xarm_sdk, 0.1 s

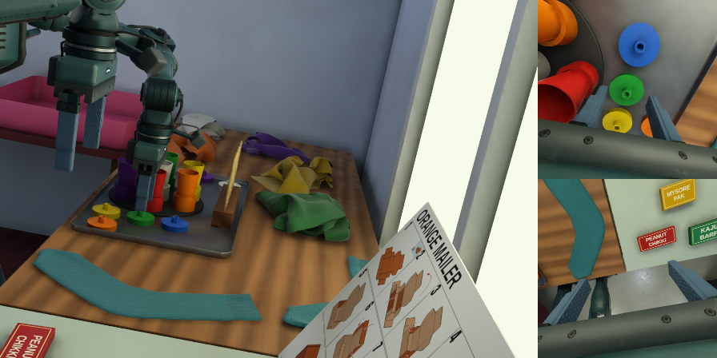R 378 -381 1033, 0 0 -100, 0 -100 0, 110. L 401 62 830, 0 0 -100, 1 -100 0, 55. Base. Camera 610 -1281 1292, 2 96 -27, 98 3 18
right.set_servo_cartesian([378.0, -380.6, 1032.8, -180.0, 0.0, 0.0])
right.set_gripper_position(850)
left.set_servo_cartesian([401.4, 62.5, 830.0, -179.9, 0.2, 0.8])
left.set_gripper_position(428)
base.move(0.0, 0.0, 0.0)

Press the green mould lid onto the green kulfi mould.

right.set_servo_cartesian([377.9, -380.7, 1032.7, -180.0, 0.0, 0.0])
left.set_servo_cartesian([401.3, 62.7, 829.7, -179.9, 0.2, 0.8])
base.move(-0.1, -0.1, 0.0)
